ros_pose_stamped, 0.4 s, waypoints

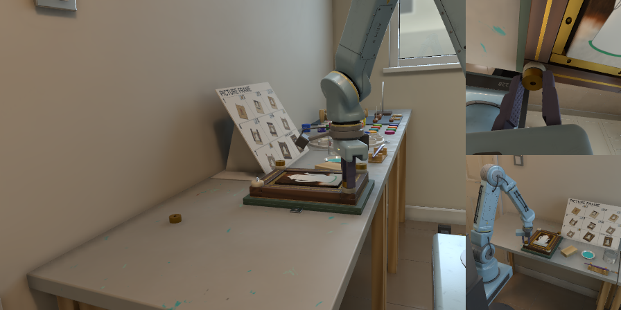R 350 -136 68, 0 0 -100, 43 -90 0, 25. Base. Camera 203 691 304, 44 -87 -20, -90 -43 -7
pose: {position: {x: 0.3497, y: -0.1360, z: 0.0677}, orientation: {x: 0.975, y: 0.220, z: -0.001, w: 0.002}}
gripper: {position: 0.0249}
base: {forward: 0.0000, left: 0.0000, turn_left: 0.000}

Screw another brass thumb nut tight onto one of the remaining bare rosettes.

pose: {position: {x: 0.3389, y: -0.1355, z: 0.0626}, orientation: {x: 0.966, y: -0.258, z: -0.002, w: 0.001}}
gripper: {position: 0.0000}
base: {forward: 0.0000, left: -0.0001, turn_left: 0.000}
